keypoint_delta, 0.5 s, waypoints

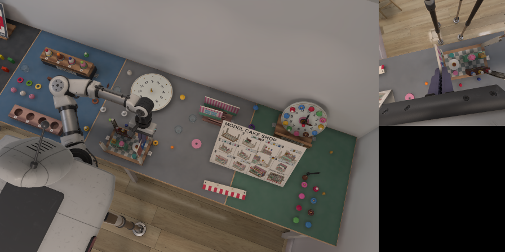R -169 1425 466, -12 94 -32, -94 -1 34, 3. Base. Camera 1643, 3 94 35, 100 -3 0

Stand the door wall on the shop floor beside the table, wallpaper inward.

R503514508490496493498496491 B500500500
